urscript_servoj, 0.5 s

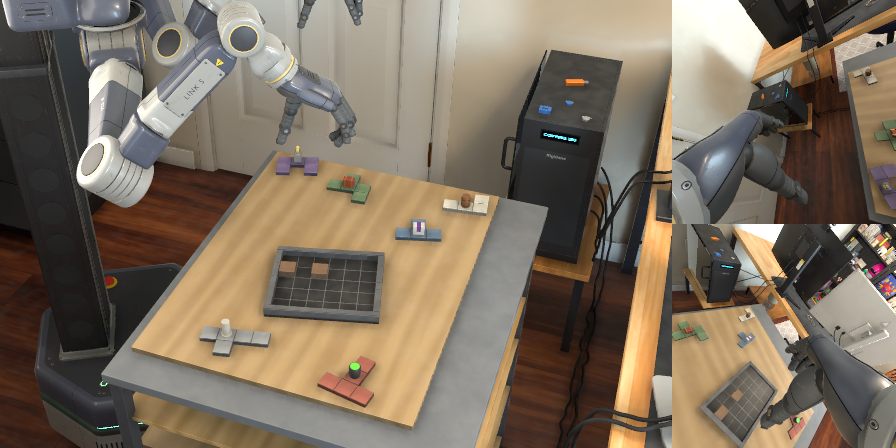R joints 87 79 -47 98 80 -97 3, 409 -455 320, 0 0 -100, 100 0 0, 86, tips 15 -12 123, 18 105 124, 4 73 118, -13 77 120, -27 89 108. L joints -63 73 45 95 -61 -99 -12, 506 14 295, 0 0 -100, -100 0 0, 96, tips 15 12 123, 21 -106 124, 4 -106 125, -13 -107 122, -28 -104 102. Torso joints 520. Base. Camera 231 -1713 1130, 13 78 -62, 99 -17 0
servoj([1.5225, 1.3794, -0.8211, 1.7165, 1.4037, -1.6866, 0.0494]) # right
rq_move(26) # right
set_thumb([0.015, -0.012, 0.123]) # right
set_index([0.018, 0.105, 0.124]) # right
set_middle([0.004, 0.073, 0.118]) # right
set_ring([-0.013, 0.077, 0.120]) # right
set_little([-0.027, 0.089, 0.108]) # right
servoj([-1.0995, 1.2696, 0.7820, 1.6602, -1.0565, -1.7215, -0.2115]) # left
rq_move(0) # left
set_thumb([0.015, 0.012, 0.123]) # left
set_index([0.021, -0.106, 0.124]) # left
set_middle([0.004, -0.106, 0.125]) # left
set_ring([-0.013, -0.107, 0.122]) # left
set_little([-0.028, -0.104, 0.102]) # left
set_torso([0.520])
set_base([0.000, 0.000, 0.0000])

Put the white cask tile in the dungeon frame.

rq_move(64) # right
set_index([0.015, 0.106, 0.124]) # right
set_middle([0.006, 0.044, 0.075]) # right
set_ring([-0.010, 0.040, 0.068]) # right
set_little([-0.022, 0.039, 0.062]) # right
set_base([0.000, 0.000, 0.0003])
